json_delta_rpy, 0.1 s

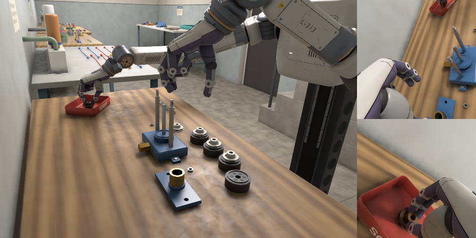R 769 -478 796, 20 -7 -98, 92 -32 21, 11, tips 14 32 124, 23 59 125, 6 57 125, -10 43 56, -22 42 51. L 709 111 989, 0 0 -100, -53 84 0, 64, tips 15 -7 124, 24 -86 126, 6 -86 125, -10 -40 66, -21 -39 60. Base. Camera 1021 542 1136, -51 -77 -38, -84 55 3

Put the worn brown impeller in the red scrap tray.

{"right": {"position": {"x": 0.1, "y": 0.1, "z": 3.0}, "grip": 0.16, "thumb": {"thumb_x": -0.1, "thumb_y": -2.6, "thumb_z": 0.2}, "index": {"index_x": -0.6, "index_y": 2.1, "index_z": 0.0}, "middle": {"middle_x": 0.0, "middle_y": 2.1, "middle_z": 0.0}}}
